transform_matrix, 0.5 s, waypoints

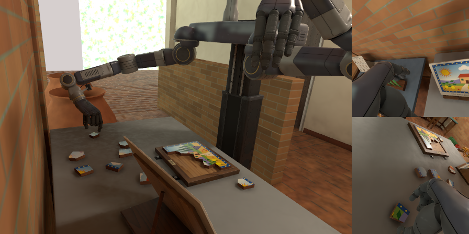R 479 -370 47, 1 0 -100, -52 85 0, 37, tips 15 11 124, 15 82 125, 6 44 75, -10 40 66, -22 39 60. L 401 410 443, 0 0 -100, -87 -50 0, 96, tips 15 12 123, 21 -106 124, 4 -106 125, -13 -107 122, -28 -104 102. Base. Camera 829 689 475, -59 -74 -32, -79 61 6
right matrix: -0.854 -0.521 0.005 0.479 -0.521 0.854 0.001 -0.370 -0.005 -0.002 -1.000 0.047; gripper: 0.037; thumb: 0.015 0.011 0.124; index: 0.015 0.082 0.125; middle: 0.006 0.044 0.075; ring: -0.010 0.040 0.066; little: -0.022 0.039 0.060
left matrix: 0.500 -0.866 0.003 0.401 -0.866 -0.500 -0.001 0.410 0.003 -0.003 -1.000 0.443; gripper: 0.096; thumb: 0.015 0.012 0.123; index: 0.021 -0.106 0.124; middle: 0.004 -0.106 0.125; ring: -0.013 -0.107 0.122; little: -0.028 -0.104 0.102
base: 0.000 0.000 0.000

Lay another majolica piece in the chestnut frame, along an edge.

right matrix: -0.854 -0.521 0.005 0.478 -0.521 0.854 0.000 -0.368 -0.004 -0.002 -1.000 0.037; gripper: 0.030; thumb: 0.015 0.016 0.124; index: 0.015 0.077 0.125; ring: -0.010 0.040 0.065; little: -0.021 0.039 0.060
left matrix: 0.500 -0.866 0.004 0.402 -0.866 -0.500 -0.001 0.410 0.003 -0.003 -1.000 0.443
